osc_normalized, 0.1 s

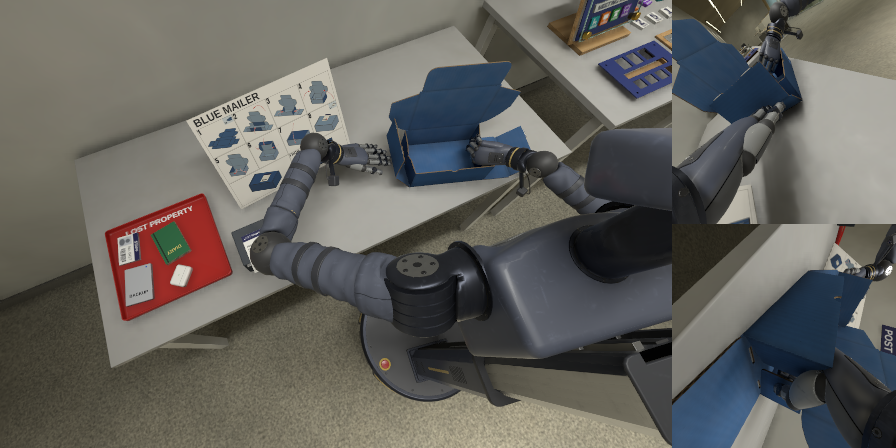R 508 -226 42, 83 -20 -52, 17 98 -11, 0, tips 16 39 124, 22 52 126, 4 50 125, -12 48 121, -28 48 109. L 506 175 40, 1 -14 -99, -5 99 -14, 29, tips 56 -104 74, 27 -144 96, 3 -152 104, -17 -145 98, -40 -124 84. Base. Camera 21 371 880, 37 -9 -92, -25 -97 -1

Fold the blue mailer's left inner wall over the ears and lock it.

[0.000, 0.000, 0.000, 0.000, 0.000, 0.000, 1.00, 0.000, 0.000, 0.000, 0.000, 0.000, 0.000, 0.000, 0.000, 0.000, 0.000, 0.000, 0.000, 0.000, 0.000, 0.000, 0.007, -0.089, 0.021, -0.037, 0.002, -0.064, 0.38, 0.000, 0.000, 0.000, 0.000, 0.000, 0.000, 0.000, 0.001, -0.008, 0.000, 0.000, 0.000, 0.000, 0.000, 0.000, 0.000, 0.000, 0.000]
